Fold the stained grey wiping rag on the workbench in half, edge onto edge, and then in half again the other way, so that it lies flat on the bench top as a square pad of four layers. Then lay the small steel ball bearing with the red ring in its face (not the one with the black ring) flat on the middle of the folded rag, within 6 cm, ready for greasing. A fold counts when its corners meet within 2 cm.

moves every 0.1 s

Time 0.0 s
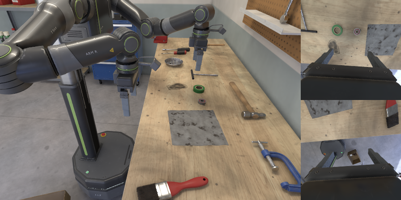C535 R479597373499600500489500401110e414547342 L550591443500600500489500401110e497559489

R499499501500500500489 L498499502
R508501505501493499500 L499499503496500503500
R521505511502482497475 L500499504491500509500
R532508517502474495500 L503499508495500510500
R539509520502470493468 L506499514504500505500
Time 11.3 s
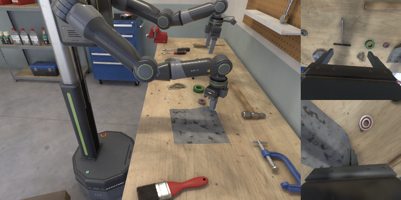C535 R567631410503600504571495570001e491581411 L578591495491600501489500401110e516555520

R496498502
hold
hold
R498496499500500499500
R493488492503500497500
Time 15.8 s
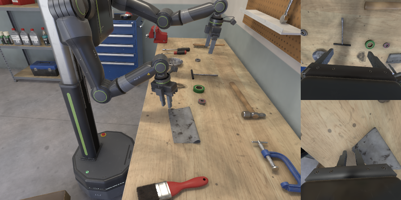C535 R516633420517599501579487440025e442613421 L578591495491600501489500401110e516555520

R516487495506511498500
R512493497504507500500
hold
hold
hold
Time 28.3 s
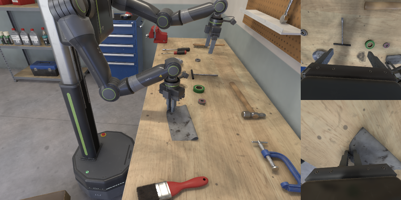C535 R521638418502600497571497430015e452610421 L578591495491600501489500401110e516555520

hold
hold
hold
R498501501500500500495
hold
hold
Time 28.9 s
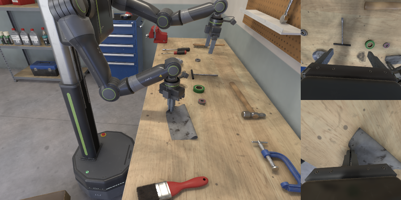C535 R521638418502600497571496430003e451610422 L578591495491600501489500401110e516555520

hold
R499501500501500499500
R499499500503500496500
R501495499506500493500
R504489496508501493500
R506484494509501495500
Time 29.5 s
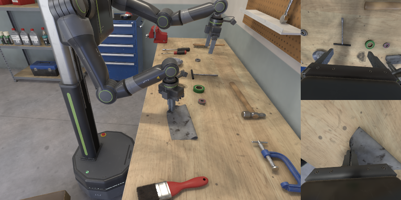C535 R522636417510599505571496429003e449610416 L578591495491600501489500401110e516555520

R507482494510500498500
R506483494510500500500
R504489496506500500500
hold
hold
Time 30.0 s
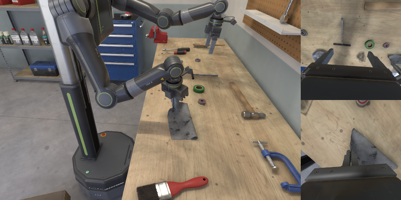C535 R525630414512598518571504429003e452607404 L578591494491600501489500401110e516555520

hold
hold
R503491495506501502500
R507484490511503505500
R508483487511507507500
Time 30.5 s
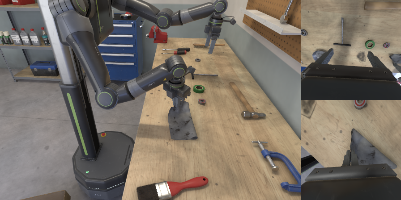C535 R527626412509596525569512428003e455603397 L578591495491600501489500401110e516555520

R506488488509511508500
R504490490508513508500
R503491490507513508500
R503493487506513509500
R503495485505513510500
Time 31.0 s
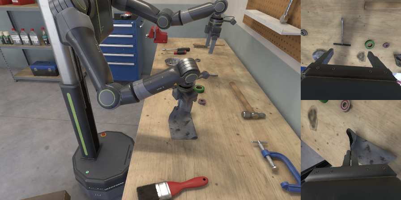C535 R530621405501592538547534418002e460596386 L578591495491600501489500401110e516555520

R503496484505514510500
R502497484504514509500
R501498483502514507500
R501499482500515506500
R500501482499517505500
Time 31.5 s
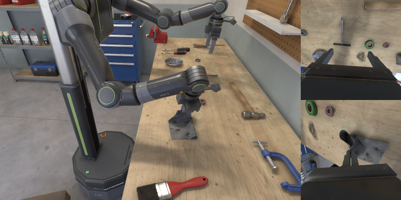C535 R532621395497590544517544412002e462590379 L578591495491600501489500401110e516555520

R498503482498517504500
R496505483498517502500
R496505484499517501500
R494506485500517501500
R493506485499517501500
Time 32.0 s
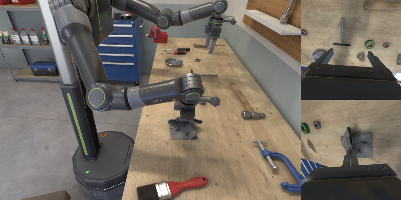C535 R530624385507591542485542411002e455589373 L578591495491600501489500401110e516555520

R491507487498517501500
R490507489496516501500
R490507491494515502500
R490507492493514502500
R493504496496509502500
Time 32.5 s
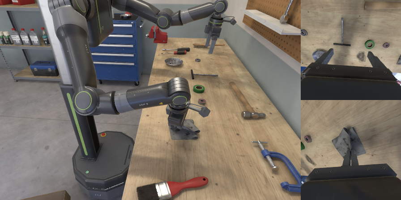C535 R526628379516594530458534416002e445591370 L578591495491600501489500401110e516555520

hold
hold
hold
hold
hold
hold
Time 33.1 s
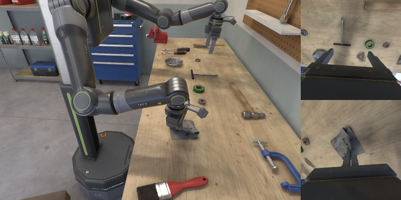C535 R525629378515594529455533417002e445591370 L578591495491600501489500401110e516555520

R498498502499500500500
hold
hold
hold
R496504498497503501500
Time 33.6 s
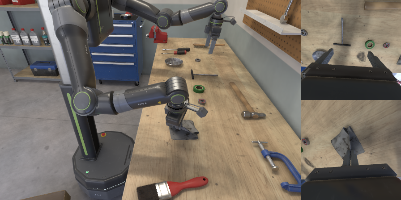C535 R525629378515595528455532417002e445591370 L578591495491600501489500401110e516555520

R493509495495507503500
R493510495494507504500
R494509497494506503518
R496505499
hold
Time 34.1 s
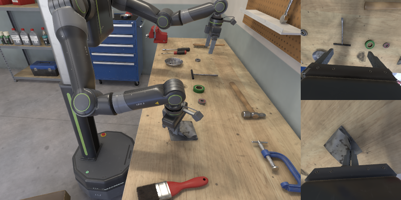C535 R522633376513597519446523419007e443594373 L578591495491600501489500401110e516555520

hold
hold
hold
R499499501499500501500
R496501498496501503500
R493503495492501505500
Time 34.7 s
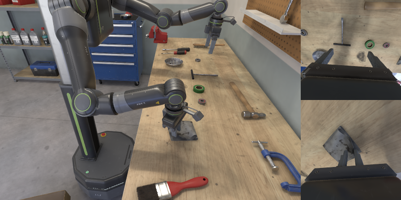C535 R522634375511598516445519419020e444594373 L578591495491600501489500401110e516555520

R491503493490500507500
R491504493490500507500
R491503493492500505500
R491502494495500503500
R492502495497500502500
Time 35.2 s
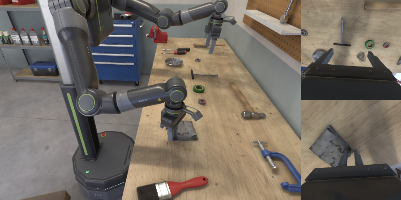C535 R517636371501600501443501418020e445596377 L578591495491600501489500401110e516555520

R494500496499500501505
R497491498
R499482500500500500523
R499476502
R499475502
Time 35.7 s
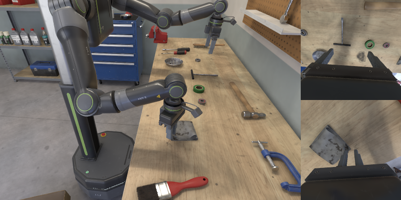C535 R516630370500600500444500417020e445594374 L578591495491600501489500401110e516555520

R499484501
hold
R499499501
hold
hold
hold
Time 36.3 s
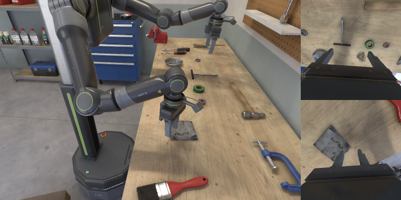C535 R516627370500600500444500417043e446592372 L578591495491600501489500401110e516555520

R508500497495500494500
R518501492491500487500
R520503491490500485500
R520504492490500486500
R519507492490500486500
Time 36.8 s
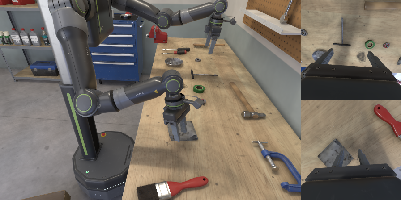C535 R526629365522596484443500418043e443595375 L578591495491600501489500401110e516555520

R519509492490499485500
R517511493490499485500
R514511493491500487500
R508507497495500492500
R502502500498500497500
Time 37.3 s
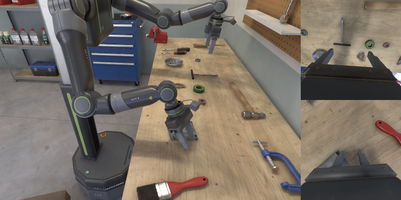C535 R534634362541587472444500417043e439601381 L578591495491600501489500401110e516555520

hold
hold
R495491506504501505493
R491484511509501511479
R489485514511500514500
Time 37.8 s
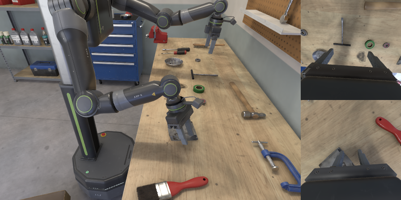C535 R532631364534591477443501418043e442599379 L578591495491600501489500401110e516555520

R487491517510500514472
R485496519510501514500
R485499520511501514500
R485502519510501514500
R485506516509500513500
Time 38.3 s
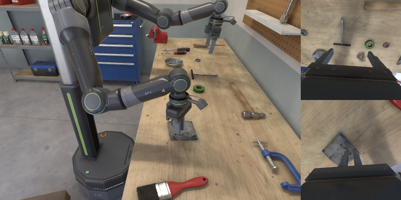C535 R524630374506600497442501419015e449596379 L578591495491600501489500401110e516555520

R488511509506500508500
R490515501
R492513498
R495508497
R498504498
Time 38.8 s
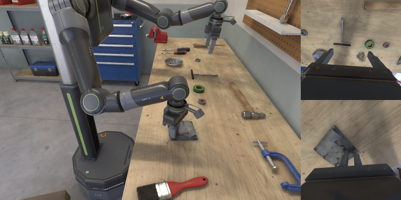C535 R520636374501600501442502419015e448597380 L578591495491600501489500401110e516555520

R498502499
R499501501
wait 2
R499498501500500500494
hold
R499499500500500500494
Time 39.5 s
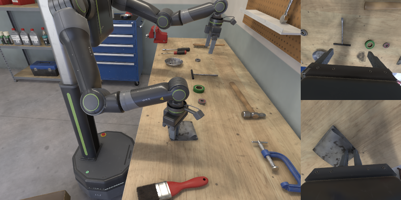C535 R520637374501600501442502419015e448597380 L578591495491600501489500401110e516555520

hold
hold
R499498501500500500497
hold
hold
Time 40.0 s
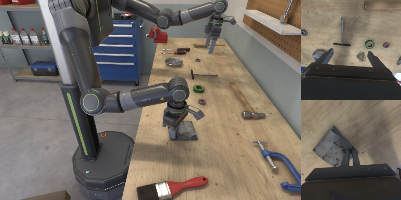C535 R520637374501600501442502419009e448597380 L578591495491600501489500401110e516555520

R499499502500500500509
hold
R499499501
hold
R499499501499500500492
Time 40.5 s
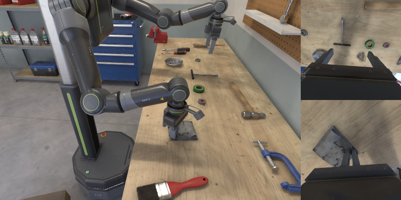C535 R520637374501600502442502419008e448597380 L578591495491600501489500401110e516555520

hold
hold
hold
hold
hold
